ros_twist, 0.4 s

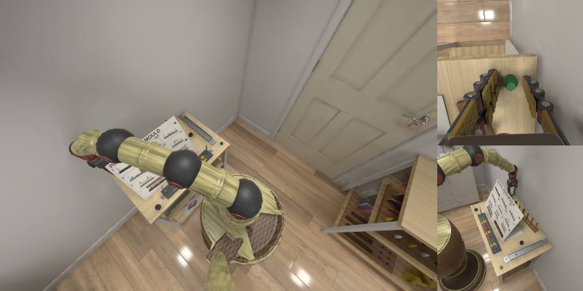R 765 304 823, 4 -1 -100, 100 1 4, 39. Base. Camera 26 146 1755, 33 -38 -86, -75 -67 1

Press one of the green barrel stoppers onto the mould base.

twist: {linear: {x: 0.001, y: 0.000, z: -0.001}, angular: {x: 0.00, y: 0.00, z: 0.00}}
gripper: {position: 0.000}
cmd_vel: {linear: {x: 0.000, y: 0.000}, angular: {z: 0.000}}
